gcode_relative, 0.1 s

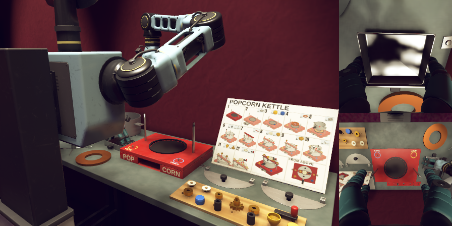R 411 -2 1182, 0 0 -100, 0 100 0, 112, tips 19 -66 131, 19 66 131, -19 66 131, -19 -66 131. L 458 283 837, 0 -1 -100, -7 -100 1, 112, tips 19 70 129, 19 -69 129, -19 -69 129, -19 69 129. Base. Camera -364 -626 1301, 79 56 -25, 57 -82 -1

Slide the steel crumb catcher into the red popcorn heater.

T2 G91 G1 X0.0 Y0.0 Z0.0 A0.0 B0.0 C0.0 S104.3
T2 M100 (thumb) 0.0 -14.8 2.8
T2 M100 (index) 0.0 22.6 3.5
T2 M100 (middle) 0.0 22.4 3.6
T2 M100 (ring) 0.0 -22.1 3.6
